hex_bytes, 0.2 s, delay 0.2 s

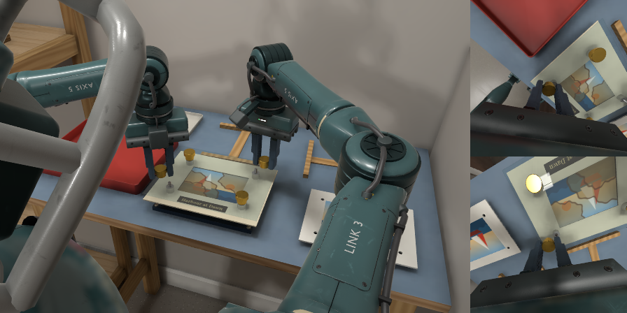R 69 461 654, 1 100 1, -89 1 46, 24. L -136 461 615, 0 100 -1, 96 0 28, 24. Base. Camera 546, 1 57 82, 100 -2 0

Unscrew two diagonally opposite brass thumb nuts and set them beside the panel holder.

7BD77E8037FC7FFB76D0080577D8017FD803D5ECF7800800800
